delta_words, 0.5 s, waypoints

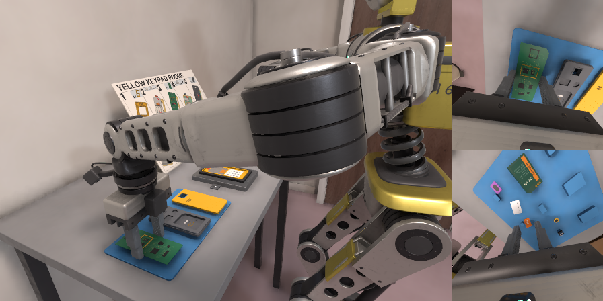R 133 310 854, 0 100 0, -62 0 79, 30. L -155 342 376, 0 100 0, 43 0 90, 49. Base. Camera 362, -1 39 92, 100 2 0

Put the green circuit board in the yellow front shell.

R down 1 tipaway 0 L right 11 up 31 away 21 close 10 B500500500
